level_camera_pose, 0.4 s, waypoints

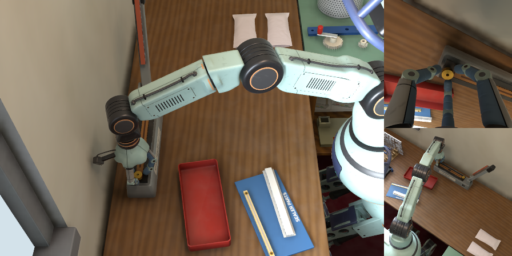R -246 1227 844, 0 100 0, 14 0 99, 31, tips 0 -24 146, 20 11 147, -20 12 147. Base. Camera 1317, -6 77 63, 100 8 0
R439807461500600500514500599031t500500500i500500500m500500500 B500500500

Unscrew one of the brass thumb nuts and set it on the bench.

R439807461500600500510500600019t500505500i495497500m505497500
